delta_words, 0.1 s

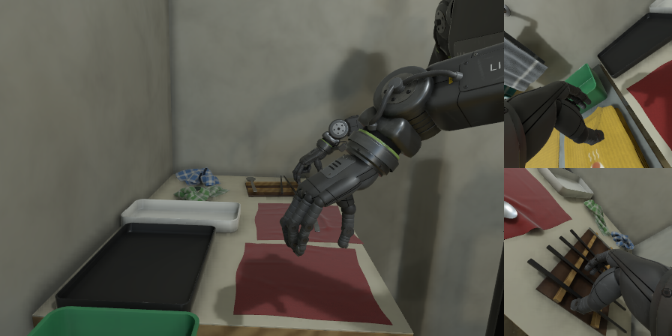R 203 335 1213, 0 100 0, -100 0 -9, 56, tips 13 5 105, 20 74 105, 5 74 105, -8 34 56, -18 33 50. L 92 201 439, 0 100 0, 99 0 12, 50, tips 12 -8 104, 18 -71 106, 3 -71 105, -10 -71 102, -23 -73 92. Base. Camera 373, 1 24 97, 100 -2 0

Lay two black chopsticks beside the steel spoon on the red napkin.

R left 1 down 5 away 1 open 1t500500500i500500500m500500500r499500500l500500501 L right 0 open 1t500500500i500499500m500500500r500500500l500499500 B500500500
